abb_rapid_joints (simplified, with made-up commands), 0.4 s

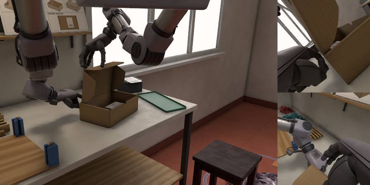R joints 29 -10 89 31 -106 -24, 523 -72 244, -36 22 -90, 65 76 -7, 70, tips 16 5 125, 24 89 125, 5 89 125, -15 89 122, -37 90 109. L joints 32 -8 39 61 -58 -95, 559 -4 32, 15 -39 -91, -32 85 -42, 0, tips 33 -78 94, 26 -110 121, 5 -40 64, -11 -37 58, -27 -36 54. Torso joints 578. Base. Camera -510 281 472, 83 -46 -31, -48 -88 3
T_ROB_R: MoveAbsJ [28.9,-10.1,89.5,31.3,-106.0,-23.7], v10, fine, tool0;
T_ROB_R: g_MoveTo 69.7;
T_ROB_R: Set_thumb [15.7,4.7,124.7];
T_ROB_R: Set_index [24.4,89.4,125.4];
T_ROB_R: Set_middle [5.0,89.4,125.0];
T_ROB_R: Set_ring [-14.6,89.1,121.5];
T_ROB_R: Set_little [-37.0,89.8,108.6];
T_ROB_L: MoveAbsJ [31.9,-7.8,39.2,60.7,-58.3,-95.2], v10, fine, tool0;
T_ROB_L: g_MoveTo 0.0;
T_ROB_L: Set_thumb [33.1,-78.4,94.4];
T_ROB_L: Set_index [26.5,-110.5,121.0];
T_ROB_L: Set_middle [5.0,-40.0,63.9];
T_ROB_L: Set_ring [-11.2,-37.4,58.5];
T_ROB_L: Set_little [-26.9,-36.5,54.5];
Set_torso [577.7];
Set_base [0.0,0.0,0.0];

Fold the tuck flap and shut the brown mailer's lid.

T_ROB_R: MoveAbsJ [22.2,-7.8,93.7,33.1,-104.6,-25.8], v150, fine, tool0;
T_ROB_R: g_MoveTo 70.6;
T_ROB_R: Set_thumb [14.7,3.7,123.7];
T_ROB_R: Set_index [24.3,89.8,125.3];
T_ROB_R: Set_middle [5.0,89.2,125.0];
T_ROB_R: Set_ring [-14.6,88.9,121.5];
T_ROB_R: Set_little [-36.7,89.9,108.6];
T_ROB_L: MoveAbsJ [31.8,-7.8,39.4,60.7,-58.4,-95.1], v10, fine, tool0;
T_ROB_L: Set_thumb [33.1,-78.3,94.4];
T_ROB_L: Set_index [26.7,-111.1,120.2];
T_ROB_L: Set_middle [5.0,-40.7,63.6];
T_ROB_L: Set_ring [-11.0,-37.5,58.2];
T_ROB_L: Set_little [-26.7,-35.7,54.6];
Set_base [-0.1,-0.1,0.0];
